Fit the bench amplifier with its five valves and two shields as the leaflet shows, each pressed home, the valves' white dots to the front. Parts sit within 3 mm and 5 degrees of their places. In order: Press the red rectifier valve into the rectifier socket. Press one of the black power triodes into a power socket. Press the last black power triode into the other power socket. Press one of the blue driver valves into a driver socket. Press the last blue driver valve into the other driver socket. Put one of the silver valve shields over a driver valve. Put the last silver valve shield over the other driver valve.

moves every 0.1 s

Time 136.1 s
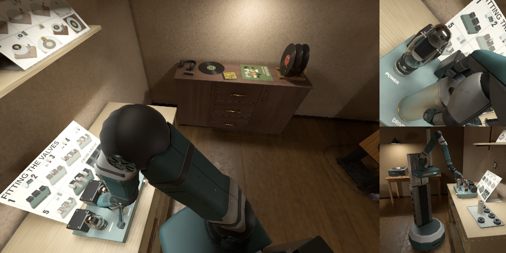C549 R422683293500600508401499512042t515519624i521575626m504575625e481548282

R500500500
hold
R500500500
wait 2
Rt500512498i499492499m501495499
Rt500499500i500499500m500499500
Rt500498500i500502500m500502500
Rt500496500i500504500m500504500
Rt500494500i500507500m500508500
Rm500506500
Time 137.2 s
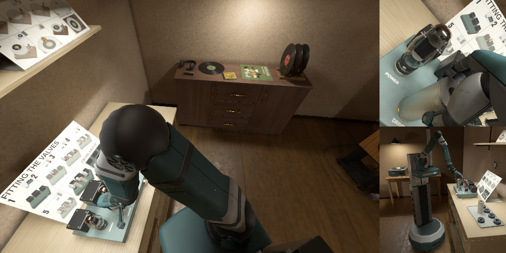C549 R421683293500600509401499512051t515514624i521580626m504580626e481548282

Rt500497500i500503500m500503500
hold
R500493500
R500481500
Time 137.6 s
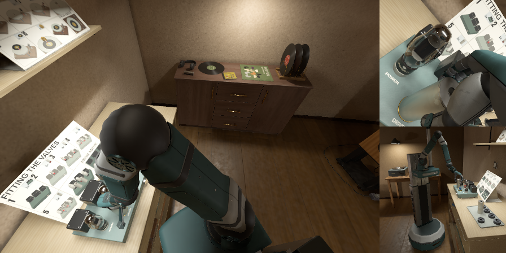C549 R422682293500600508401499512057t515511624i521583626m504583626e482547282

R501469501
R501461504500501500500
R500462514500503500500t500497500i500503500m500503500
R499468529500507499500
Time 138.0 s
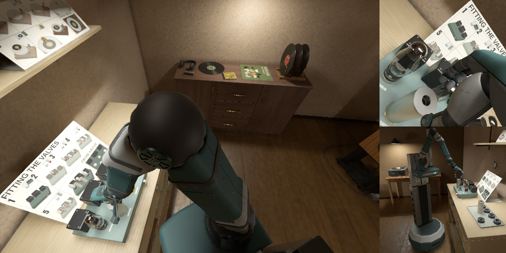C549 R421667296500600509401498514058t515510624i521583626m504583626e495540279

R498478544499511499500
R497487556499514500500
R498496562499515500500
R498502565499515500500
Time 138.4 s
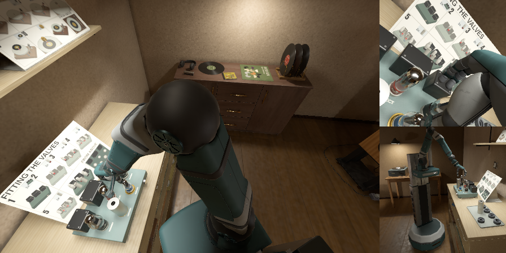C549 R420660317502600507406500533062t515508624i522586626m504586626e498539285

R498505567500515501500
R499508567500514501500
R500511566500513501500
R500513565500512501500
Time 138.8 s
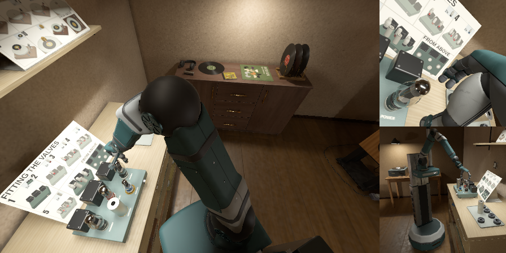C549 R419663344502600505414500552062t515508624i522586626m504586626e492545296

R499514565499512501500
R499515565499511501500
R500515564500510501500
R500515564500510501500
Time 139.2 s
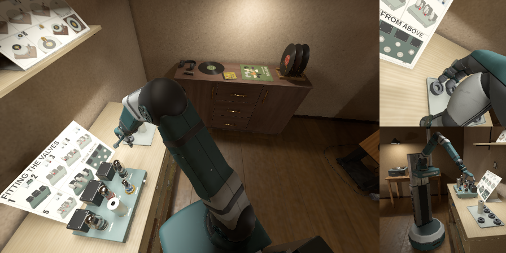C549 R418669370502600502424500565062t515508624i522586626m504586626e487555310

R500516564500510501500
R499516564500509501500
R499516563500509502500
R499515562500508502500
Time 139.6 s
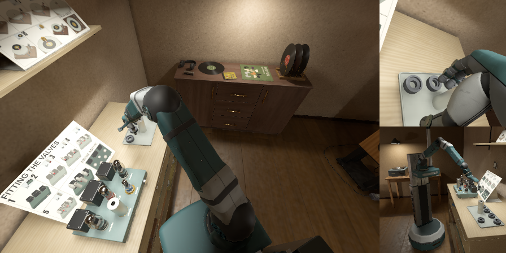C549 R417676397501600500434501575063t515508624i522586626m504586626e484569324

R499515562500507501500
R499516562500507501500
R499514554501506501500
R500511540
